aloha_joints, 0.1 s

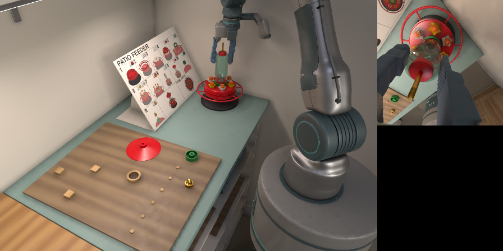R joints 42 27 92 0 62 -161, 450 -382 195, -1 0 -100, -88 -48 0, 54. Torso joints 180. Base. Camera 64 645 694, 39 -69 -61, -88 -48 -1
[0.737, 0.470, 1.601, -0.003, 1.075, -2.807, 0.60, 0.180, 0.000, 0.000, 0.000]

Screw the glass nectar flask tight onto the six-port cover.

[0.733, 0.468, 1.605, -0.009, 1.076, -2.730, 0.49, 0.180, 0.000, 0.000, 0.000]
